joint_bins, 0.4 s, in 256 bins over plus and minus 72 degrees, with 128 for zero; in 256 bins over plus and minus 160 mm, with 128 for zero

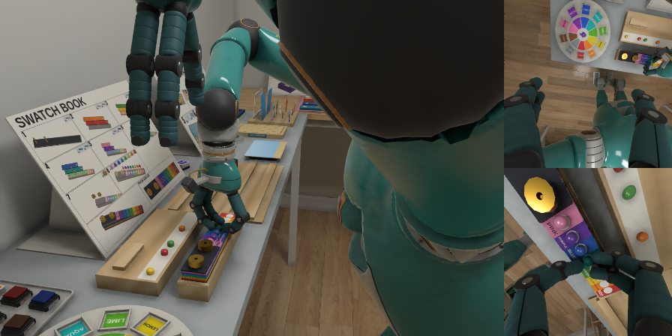R joints 141 53 -98 122 106 -70 125, 393 -41 43, 0 0 -100, 85 -53 0, 9, tips 0 -15 130, 12 14 131, -12 9 130. L joints 170 85 -92 103 -47 115 -30, 375 250 346, 0 0 -100, 0 -100 0, 126, tips 0 75 145, 12 -74 147, -12 -74 147. Torso joints 338. Base. Camera 266 624 431, 9 -93 -36, -99 -10 0

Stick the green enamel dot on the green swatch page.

129 128 129 128 129 127 127 27 128 128 128 128 127 128 128 131 128 128 128 128 128 128 128 128 255 128 128 128 128 128 128 128 128 128 128 128 128 128
